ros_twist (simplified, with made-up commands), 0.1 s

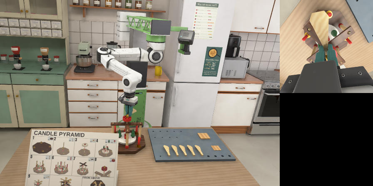R 618 -258 208, -2 2 -100, 66 75 0, 11. Base. Camera 1811 -602 834, -88 30 -36, 30 95 6

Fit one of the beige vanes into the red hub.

twist: {linear: {x: 0.000, y: 0.000, z: 0.000}, angular: {x: 0.00, y: 0.00, z: 0.00}}
gripper: {position: 0.026}
cmd_vel: {linear: {x: 0.000, y: 0.000}, angular: {z: 0.00}}
